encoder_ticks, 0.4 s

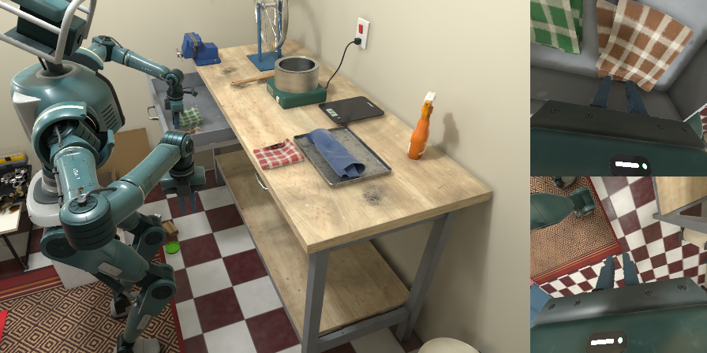R joints 116 87 -117 140 -90 88 -28, 283 -314 922, 0 0 -100, 98 -18 0, 16. L joints 71 77 -94 109 -98 76 -147, 352 386 794, -12 0 -99, 0 -100 0, 28. Torso joints 360. Base. Camera 214 -1145 1647, 26 75 -61, 94 -34 -1
3366,3043,713,3636,1019,3051,1731,16,2855,2926,983,3290,935,2917,376,28,360,0,0,2048

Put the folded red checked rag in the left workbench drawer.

3365,3042,713,3635,1019,3051,1732,16,2886,2955,1019,3343,927,2930,399,28,360,0,0,2048
